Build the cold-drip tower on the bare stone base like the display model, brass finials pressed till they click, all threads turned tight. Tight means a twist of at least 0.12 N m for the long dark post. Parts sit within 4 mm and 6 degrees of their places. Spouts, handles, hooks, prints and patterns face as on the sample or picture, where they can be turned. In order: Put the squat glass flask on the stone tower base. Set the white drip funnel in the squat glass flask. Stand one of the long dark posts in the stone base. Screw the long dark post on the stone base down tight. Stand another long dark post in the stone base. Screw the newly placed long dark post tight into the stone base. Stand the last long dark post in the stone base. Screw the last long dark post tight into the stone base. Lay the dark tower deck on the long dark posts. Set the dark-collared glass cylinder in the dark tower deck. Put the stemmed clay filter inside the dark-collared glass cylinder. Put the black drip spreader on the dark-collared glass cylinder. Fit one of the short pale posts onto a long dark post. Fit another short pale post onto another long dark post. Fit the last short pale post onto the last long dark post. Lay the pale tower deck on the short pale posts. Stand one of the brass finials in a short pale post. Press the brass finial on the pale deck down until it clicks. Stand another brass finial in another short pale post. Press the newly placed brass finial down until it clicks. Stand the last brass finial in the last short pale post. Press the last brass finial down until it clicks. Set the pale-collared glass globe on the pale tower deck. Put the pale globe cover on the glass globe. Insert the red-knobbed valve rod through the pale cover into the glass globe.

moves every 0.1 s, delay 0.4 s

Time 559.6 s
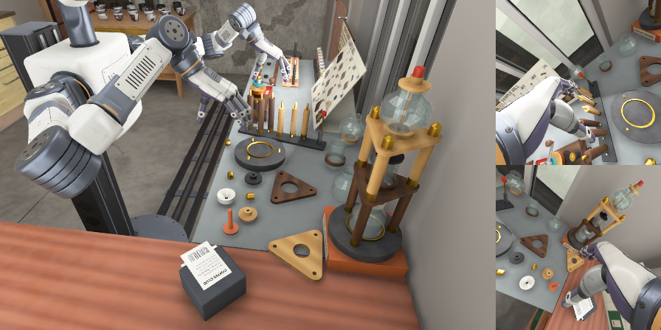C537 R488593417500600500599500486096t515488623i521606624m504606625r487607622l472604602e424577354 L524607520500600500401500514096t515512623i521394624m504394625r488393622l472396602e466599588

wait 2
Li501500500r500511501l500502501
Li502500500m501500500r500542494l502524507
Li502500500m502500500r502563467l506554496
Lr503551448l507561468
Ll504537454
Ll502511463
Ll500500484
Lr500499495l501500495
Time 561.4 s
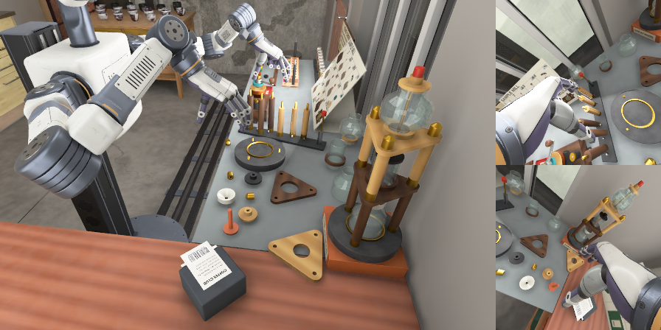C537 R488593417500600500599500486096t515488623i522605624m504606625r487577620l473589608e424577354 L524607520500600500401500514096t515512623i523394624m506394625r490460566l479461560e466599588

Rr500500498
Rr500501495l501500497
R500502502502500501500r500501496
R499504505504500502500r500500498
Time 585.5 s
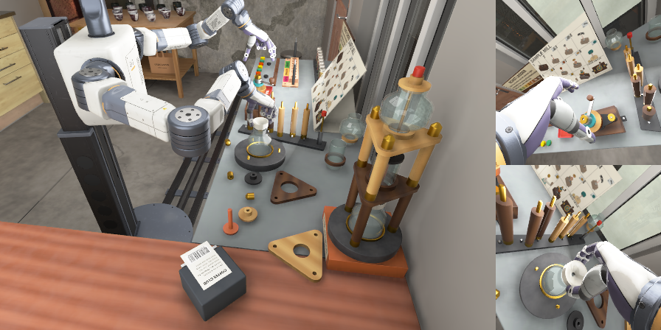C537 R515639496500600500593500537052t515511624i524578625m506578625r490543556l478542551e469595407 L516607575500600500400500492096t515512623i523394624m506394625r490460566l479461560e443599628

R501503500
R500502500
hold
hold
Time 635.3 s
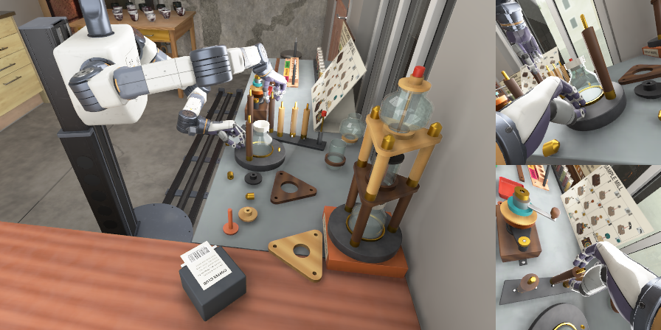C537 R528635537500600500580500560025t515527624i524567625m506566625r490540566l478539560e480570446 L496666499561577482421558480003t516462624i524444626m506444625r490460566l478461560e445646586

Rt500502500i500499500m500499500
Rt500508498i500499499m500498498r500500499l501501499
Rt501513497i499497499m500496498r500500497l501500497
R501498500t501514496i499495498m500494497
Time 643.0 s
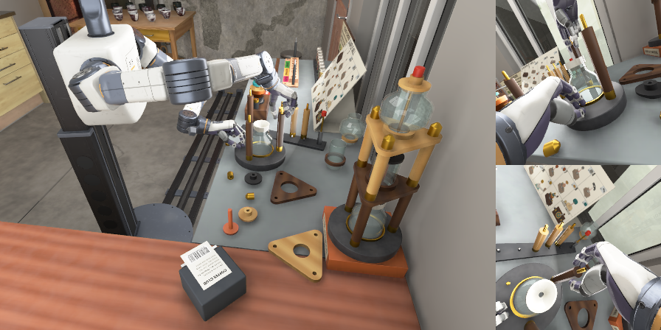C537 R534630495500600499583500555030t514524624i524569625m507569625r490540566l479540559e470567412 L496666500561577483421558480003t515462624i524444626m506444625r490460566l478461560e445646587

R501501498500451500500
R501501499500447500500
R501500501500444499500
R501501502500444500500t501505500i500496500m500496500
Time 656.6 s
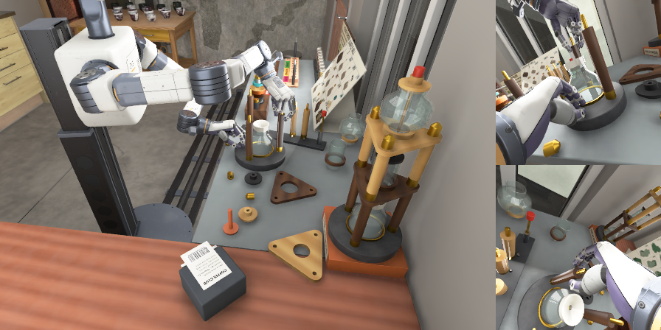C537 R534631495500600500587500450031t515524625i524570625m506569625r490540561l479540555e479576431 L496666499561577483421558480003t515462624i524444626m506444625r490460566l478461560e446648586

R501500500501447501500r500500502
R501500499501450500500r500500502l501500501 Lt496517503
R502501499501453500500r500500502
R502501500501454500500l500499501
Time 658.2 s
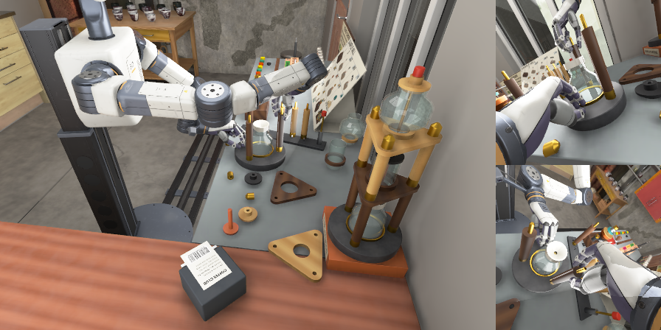C537 R534631495500600501433499574021t515529625i524565626m506565625r490540566l479539560e482591444 L496666499561577483421558480003t515462624i524444626m506444625r490460566l478461560e446648586

Rt502519494i499491497m500493497l501500497
Rm500492497r500500497l501501497 Lt496516503
Rr500500497l501500497
R500499499i498491497r500500497l500500498 Lt496516503
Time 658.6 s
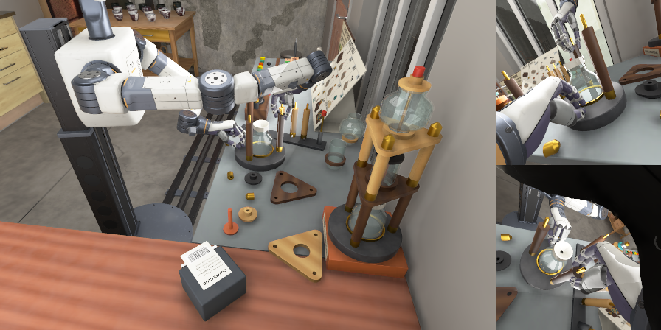C537 R534631495500600501424499565018t515531624i524564626m506564625r490540565l479539558e482590451 L496666499561577483421558480003t515462624i524444626m506444625r490460566l478461560e446648586

R500498499r500500497l500500498
hold
Rr500501497l500501498
hold
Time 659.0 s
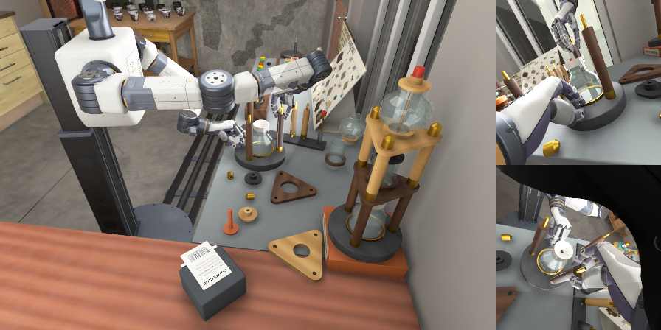C537 R534631495500600500424500565018t515531624i524564625m506563625r490540561l479539555e482590451 L496666499561577483421558480003t515462624i524444626m506444625r490460566l478461560e446648586

hold
R500499500500519500500r499501499l500501499e498503467
R500499500500538499500
R499499498500551499500
R499499499500554500500t501517495r500501499l500501499e483508434
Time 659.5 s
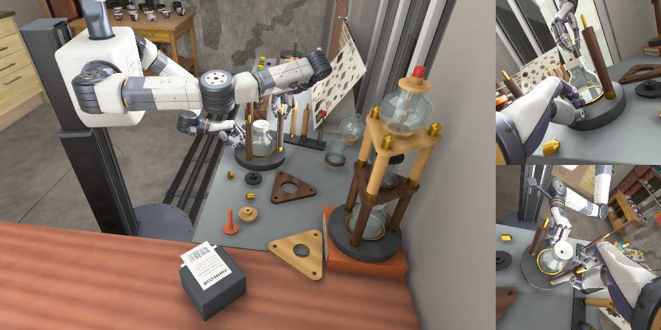C537 R534631495500600500424500565018t515531624i524564625m506563625r490541557l479540552e482590451 L496666499561577483421558480003t515462624i524444626m506444625r490460566l478461560e446648586

R500499500501555500500
R500499500501555500500e481493451
R499499500501553499500 Lt497515503
R500499500501549499500
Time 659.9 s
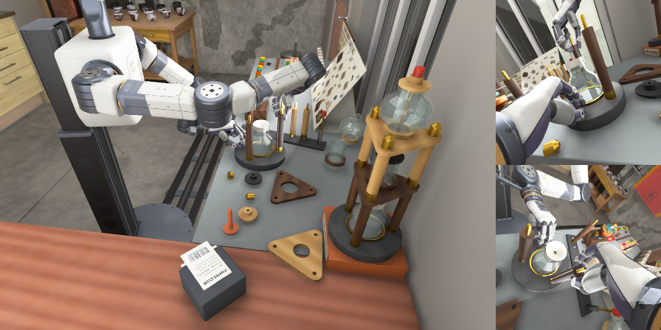C537 R534631494500600499466501594017t515531624i524564625m506564625r490542557l478541552e478593426 L496666499561577483421558480003t515462624i524444626m506444625r490460566l478461560e446647586

R500499501501547499500
R500499501501546500500
R500499501500546500500
R500499501500549500500
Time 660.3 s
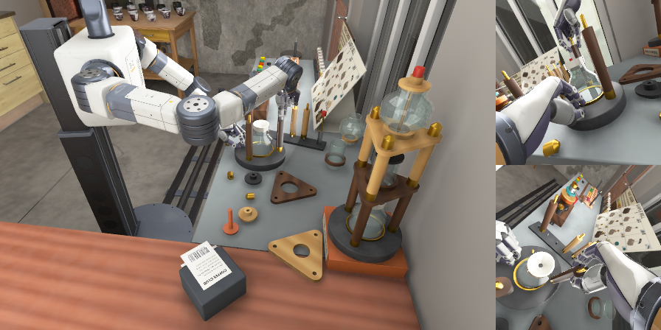C537 R534631494500600499545501589017t514531624i524564625m506564625r490542556l478542551e472589411 L496666499561577483421558480003t515461624i524444626m506444625r490460566l478461560e446648586

R501499501500551500500
R501499501500554500500
R501499501500555500500
R501499501500555499500
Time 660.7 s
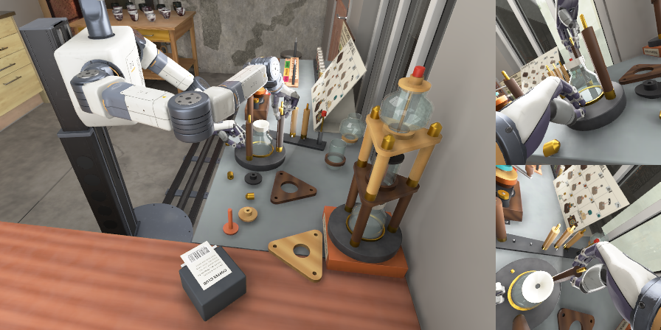C537 R533631494500600499586501551017t514531624i524564625m506564625r490542556l478542551e472584411 L496666499561577483421558480003t515461624i524444626m506444625r490460566l478461560e446648586

R502499500500555500500t502514496i499493498m500493497e515497548 Lt497517503
R502499500499556500500t501505499i500497499m500497499e513496553
R501499500499553501500t500499500i500501500m500501500e509487552
R501499500499536501500t500498500i500504500m500504500e504483537
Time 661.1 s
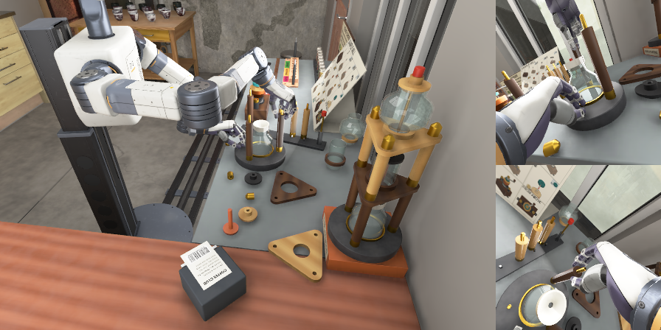C537 R533631495500600500596500471018t514531624i524564625m506563625r490542556l478542551e477582424 L496666499561577483421558480003t515461624i524444626m506444625r490460566l478461560e446648586

R501499500500514500500t501496500i500506500m500505500
R500501499500485501500t501495499i500505500m500505500r500498503l500500502e497490488
R500502499500461501500i500502500m500503500r500498506l501498505
R500501499500448501500t501498500m500501500r500498506l501497505
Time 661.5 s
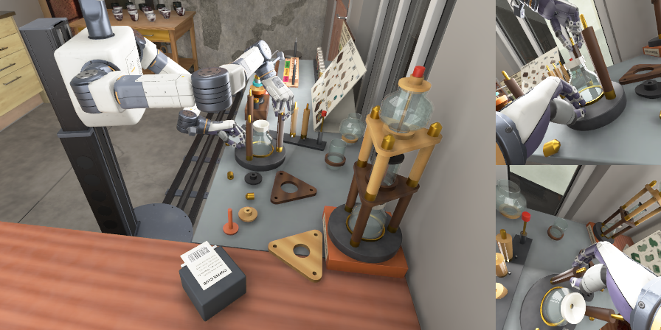C537 R534631495500600500560500420021t514529625i524564625m506564625r490542556l478542551e481578442 L496666500561577483421558480003t516462624i524444626m506444625r490460566l478461560e446647586

R500501499500445500500r500500503l501498505
R500500500500444500500r500500502l500500503
R500501500500445500500t500501500r500500502l500500502
R500501500501446501500r500500502l500500502
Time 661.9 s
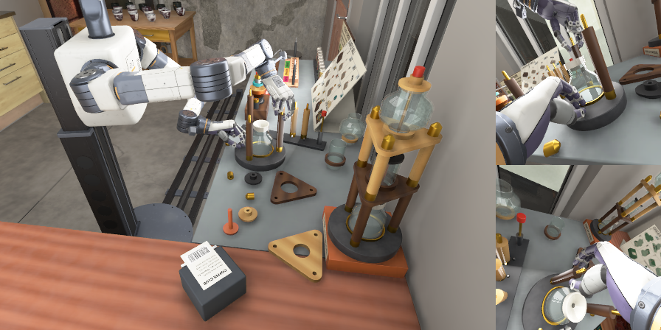C537 R534631495500600500585500447031t515524624i524569625m506570625r490540561l479540555e479576432 L496666500561577483421558480003t515462624i524444626m506444625r490460566l478461560e446647586

R501501499501447501500r500500502e487512470
R502500499501449500500r500500502
R502500500501452500500
R502501500501453501500
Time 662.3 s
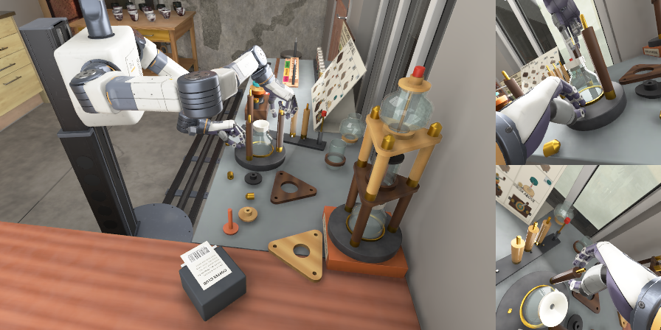C537 R533631495500600499599500511030t515524625i524569625m506570625r490540564l478540558e473579415 L496666499561577483421558480003t515462624i524444626m506444625r490460566l478461560e446647586

R502501500501454501500 Lt496518502
R501501500501454500500e508523514
R501500500500451500500
R501501500500447500500
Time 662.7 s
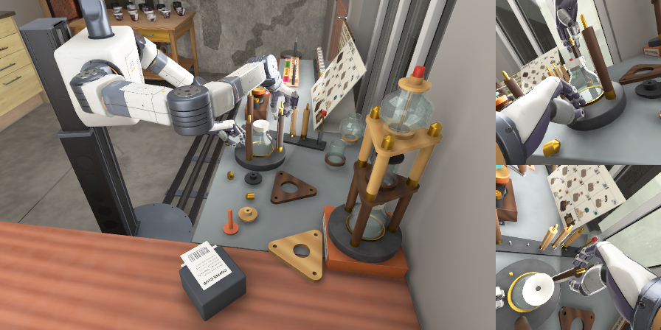C537 R533630495500600499570501572030t515524624i524569625m506570625r490540566l479540559e471584410 L496666499561577483421558480003t515461624i524444626m506444625r490460566l478461560e446648586

R501501501500444500500
R501501501500444500500t500505500i500496500m500495500
R500500501500448500500
R500500500500451500500t500505500i500496500m500495500
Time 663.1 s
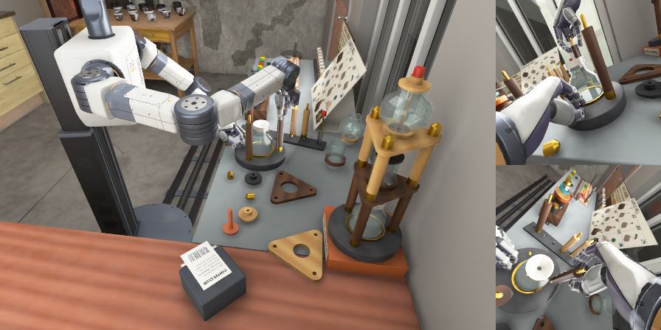C537 R534630494500600499512501599030t515524624i524569625m506570625r490540566l479540559e476592419 L496666499561577483421558480003t515462623i524444626m506444625r490460566l478461560e446648586

R500500500499465500500t500502500i500496500m500495500 Lt496517503
R501500500498483500500t500499500i500496500m500495500
Ri500496500m500501499
Rt499501499i500495500m500502499
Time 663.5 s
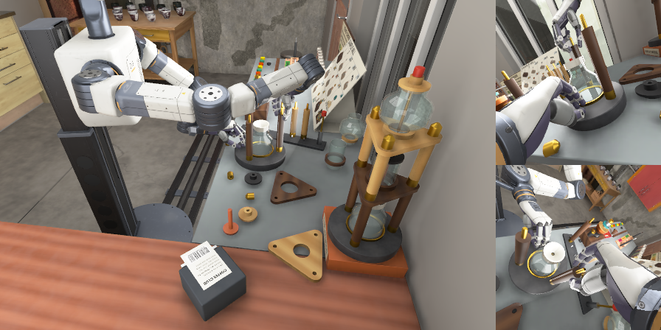C537 R534631495500600501441499581023t515528625i524566625m506565625r490540566l479540559e482591443 L496666499561577483421558480004t515462623i524444626m506444625r490460566l478461560e446648586

Rt500508498i499499499m500496499
Rt500513497i499496498m500492498r500500497l500500498
Rl501500497
Rt501512497i499494498r500500497
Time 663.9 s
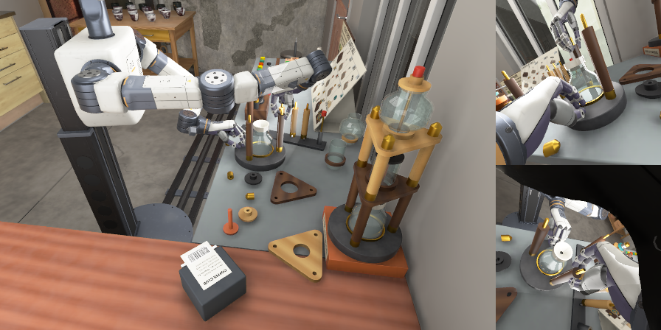C537 R534631495499600500424500565021t516527625i524562626m506564625r490540566l479540559e482589451 L496666499561577483421558480003t515462623i524444626m506444625r490460566l478461560e446648586

R502501499m499493497r500500497l501501498 Lt496516504
Rr500500497l500500498
Rt501513496m499492497l500500498 Lt496516503
Rt501514496i499493498m500491497r500500497l500500498
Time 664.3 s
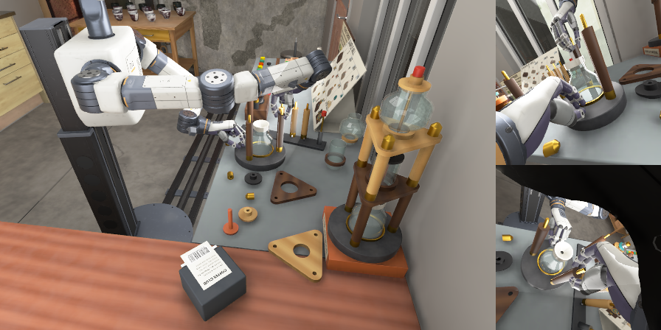C537 R534631495500600499424500565018t515529624i524562625m507563625r490540563l479540557e482589451 L496666499561577483421558480003t515462624i524444626m506444625r490460566l478461560e446648586

Rt501516495i499492497m500490496l500501498
R501501500500506500500r500501497l500501498
R501501500500523499500l500501498e498506459
R501501499500540499500i498492498l500501498 Lt496517503
R501501498501551500500r500501499e488510430
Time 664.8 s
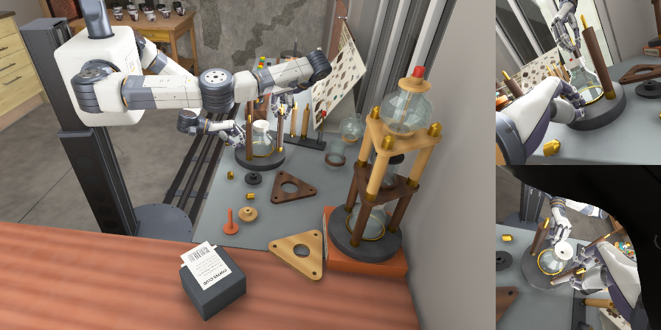C537 R534631495500600499424500565018t516530624i524563625m506563625r490540559l479540554e482589452 L496666499561577483421558480003t515461624i524444626m506444625r490460566l478461560e446648586

R501501499501555500500
R501501499501555500500 Lt497518502
R501501499501555500500m499490496r499502499e481492452
R501501499501552500500
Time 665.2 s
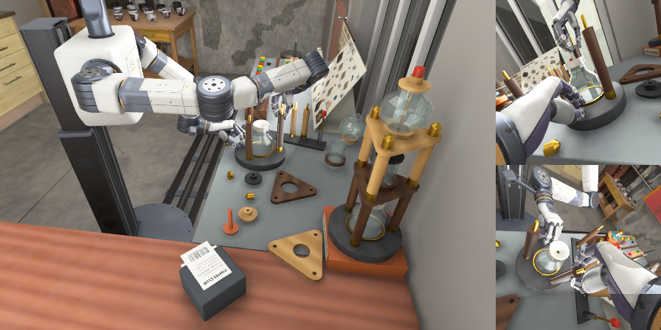C537 R534631495501600499452501588017t516530624i524562625m506563625r490541557l478542552e480592432 L496666499561577483421558480003t515461624i524444626m506444625r490460566l478461560e445647586

R501501500500549499500
R501501500500547499500
R501501500500546499500e497489495 Lt496518503
R501501500501547500500 L499506500
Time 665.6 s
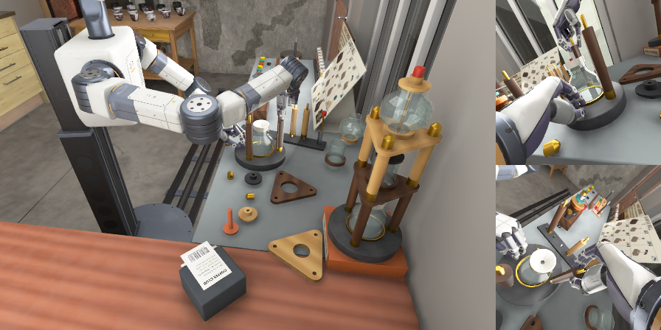C537 R534631495500600499525501597017t516530624i524562625m506562625r490542556l478542551e473590413 L496666499561577483421558480003t515461624i524444626m506444625r490460566l478461560e446648586

R501501500501549500500
R501501500500551500500
R501501500500554500500
R501501500500555500500e516491540
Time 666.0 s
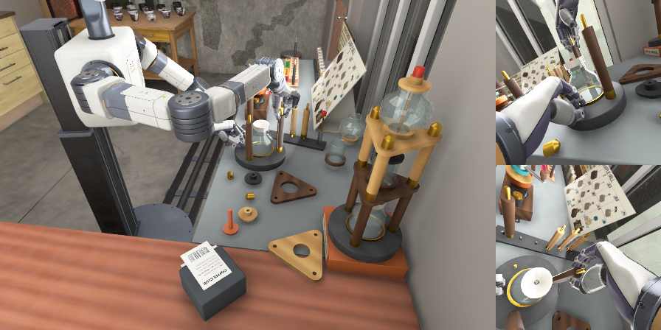C537 R534631495500600499579500562017t516530624i524562625m506562625r490543556l478542551e471585410 L496666500561577483421558480003t515462624i524444626m506444625r490460566l478461560e445647586

R501501500500556500500
R501501500499555500500t500511497i499495498m500493497
R501501500500555500500t500504499i500499499m500498499e512497551
R501501500500550500500t500499500i500502500m500502500e507486547
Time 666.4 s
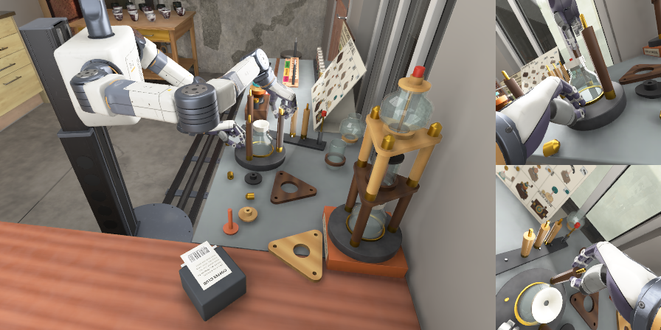C537 R534631495500600500600500495017t516530624i524562625m506562625r490543556l478542551e476582421 L496666499561577483421558480003t515462624i524444626m506444625r490460566l478461560e445648586

R501501500500531500500t500497500i500504500m500504500e503484531
R501500500499508501500t501496500i500505500m500505500
R500501499500479501500e496490482
R500500499500458500500t500499500i500503500m500503500r500499502l500499501
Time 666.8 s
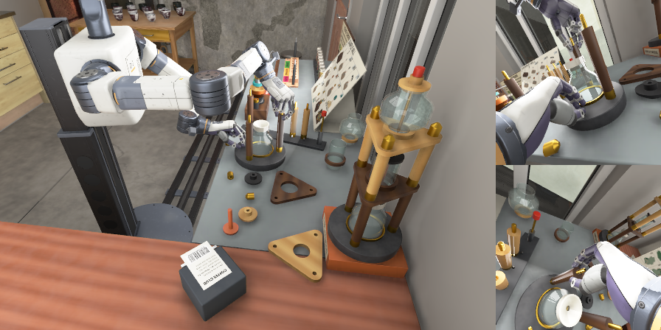C537 R534631495501600500569500428019t515529624i524562625m506563625r490543556l478542551e481580440 L496666499561577483421558480003t515461624i524444626m506444625r490460566l478461560e446648586

R500500498500447500500r501497503l500500503
R500500499500445500500t499500500r500498506l500499504
R501500500501445500500r500499504l501497504
R500501501501445500500l501498505
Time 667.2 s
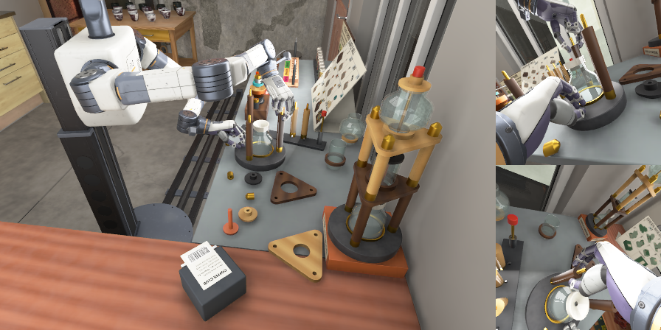C537 R534631495500600500570500428028t516525624i524567625m506568625r490543556l478542551e480575436 L496666500561577482421558480003t515462624i524444626m506444625r490460566l478461560e445648586

R500501500501445501500m501500500r500500502
R501500500500447500500r500500502
R502499499501451500500r500500502l500500502
R501500500501453500500r500500502e495512489
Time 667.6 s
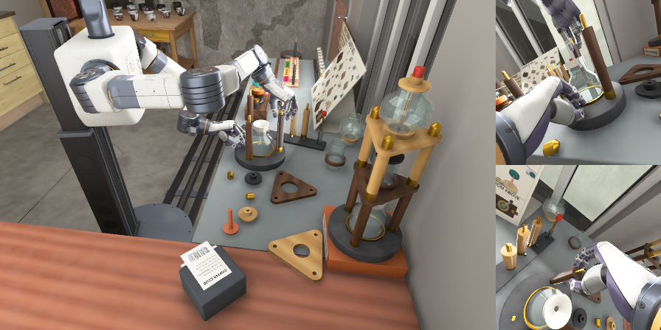C537 R534631495500600499600500505029t515525624i524569625m506569625r490540561l478539556e474578418 L496666499561577483421558480003t515461624i524444626m506444625r490460566l478461560e445648586

R501500500501455500500r500500502
R502500500501455500500r500500502
R502501500501454500500e509526516
R501501500500450500500
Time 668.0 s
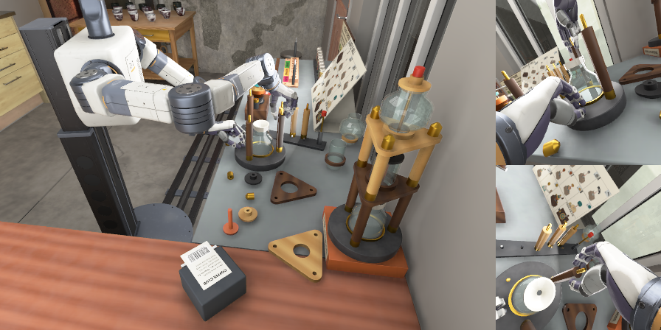C537 R534631495500600499579501562029t515525624i524569625m507569625r490540564l478539559e471583409 L496666499561577483421558480003t515461624i524444626m506444625r490460566l478461560e445648586

R501502500500447500500 Lt497518504
R501500500500445500500
R501501501500445500500t500504500i500497500m500496500
R501501501500447500500 L500506501
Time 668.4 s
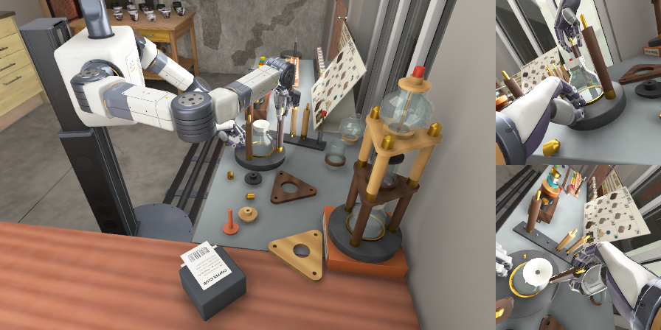C537 R534631495500600500527500596029t515525624i524569625m507569625r490540566l478539560e474591415 L496666499561577483421558480003t515461624i524444626m506444625r490460566l478461560e446648586

R501501501499450500500t500504500m500495500
R501500500499467500500t500504500i500497500m500495500 Lt497519502
R501500500499486500500t500499500m500495500
R501500498i500497501m500495500 L500506500t497519502
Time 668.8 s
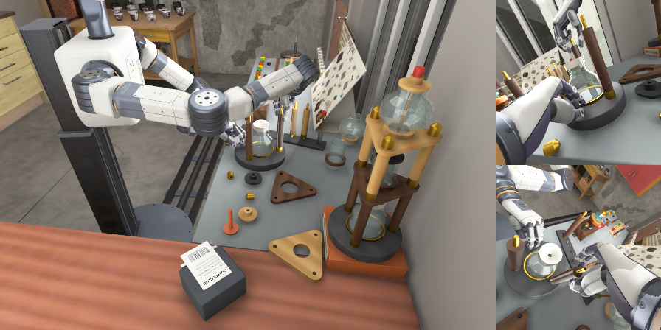C537 R534631495500600500454500589025t515527624i524567625m507567625r490540566l478539560e481592437 L496666499561577483421558480002t515461625i524444626m506444625r490460566l478461560e446648586

Ri500497501m499500500
Ri500496500
R501501499499501500500t500501500i500498499m500498499
R501501499499505500500t500509498i499495498m500494498r500500499l501500499
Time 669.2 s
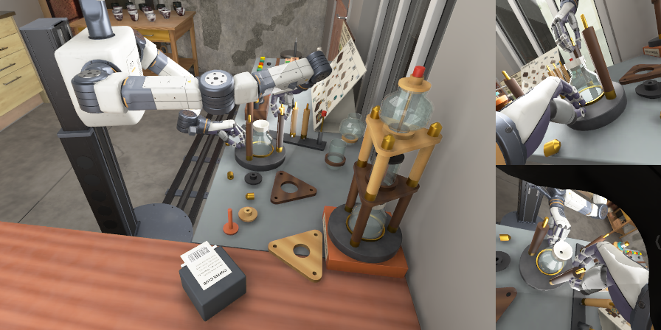C537 R534631495500600501424499565021t515527624i524564625m507562626r490540566l478539560e482590451 L496666500561577483421558480003t516461624i524444626m506444625r490460566l478461560e446648586

R501501499500509500500t501515496i498492497m500491496r500500497l501500497e499500482
R501500499500514500500t502519495i498490497m500489496 Lt496518503
R501500499500519500500t502520494i498490497r500500497l501500497
R501500499500527500500t503521493i498488496m499488495r500500497l501500497
